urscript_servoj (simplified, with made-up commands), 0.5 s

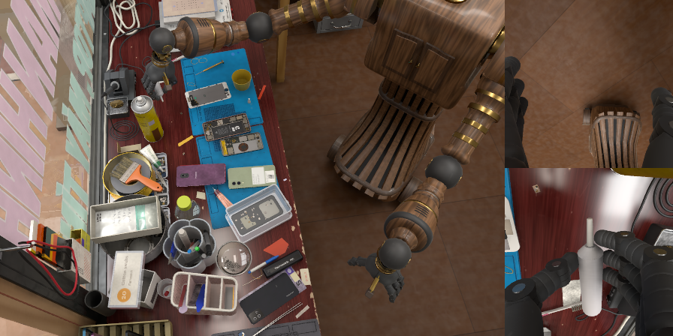R joints 45 46 61 29 -100 4, 604 -669 82, 17 -15 -97, 87 -44 22, 21, tips 0 -18 144, 23 14 146, 0 20 147, -23 19 147. L joints 50 0 59 0 -110 90, 698 237 6, 0 0 -100, 0 -100 0, 126, tips 0 76 145, 23 -74 147, 0 -74 147, -23 -74 147. Torso joints 594. Camera 1149 169 1317, -36 -29 -89, -60 80 -2
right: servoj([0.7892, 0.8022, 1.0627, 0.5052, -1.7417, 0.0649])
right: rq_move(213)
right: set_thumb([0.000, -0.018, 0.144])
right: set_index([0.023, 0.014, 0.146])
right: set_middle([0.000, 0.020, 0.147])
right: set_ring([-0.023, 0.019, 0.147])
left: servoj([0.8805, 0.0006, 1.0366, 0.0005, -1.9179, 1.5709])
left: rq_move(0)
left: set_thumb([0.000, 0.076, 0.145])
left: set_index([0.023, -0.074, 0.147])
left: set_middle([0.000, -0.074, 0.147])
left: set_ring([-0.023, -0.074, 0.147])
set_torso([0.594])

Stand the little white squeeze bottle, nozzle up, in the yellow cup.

right: servoj([0.4578, 0.8949, 1.5910, 0.5308, -1.6879, 0.7617])
right: rq_move(243)
right: set_thumb([0.000, -0.011, 0.142])
right: set_middle([0.000, 0.014, 0.145])
right: set_ring([-0.023, 0.014, 0.146])
left: servoj([0.8812, 0.0017, 1.0339, 0.0010, -1.9158, 1.5711])
